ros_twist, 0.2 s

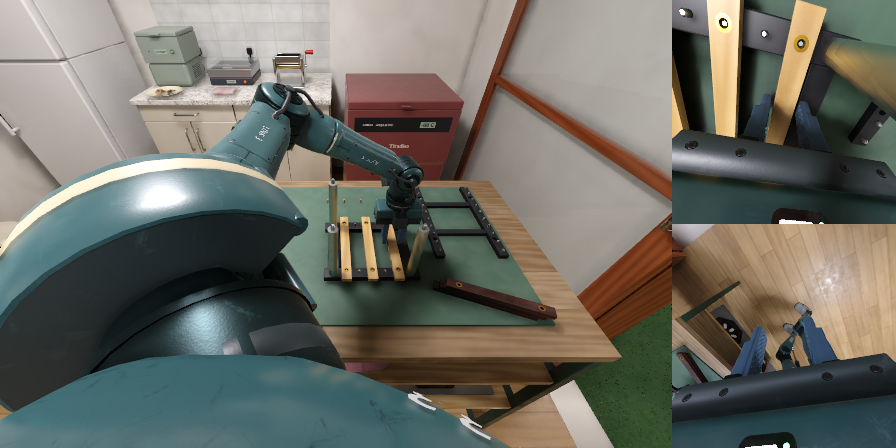R 388 -391 321, -1 1 -100, -73 -68 0, 46. L 478 413 41, -1 0 -100, 84 -54 0, 31. Base. Head 57 43. Camera 75 70 567, 40 62 -68, 84 -54 0

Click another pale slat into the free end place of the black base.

right_twist: {linear: {x: 0.000, y: 0.000, z: 0.000}, angular: {x: 0.00, y: 0.00, z: 0.00}}
right_gripper: {position: 0.046}
left_twist: {linear: {x: -0.001, y: 0.001, z: 0.004}, angular: {x: 0.00, y: 0.00, z: 0.00}}
left_gripper: {position: 0.038}
cmd_vel: {linear: {x: 0.000, y: 0.000}, angular: {z: 0.00}}
head: {pan: 0.00, tilt: 0.00}
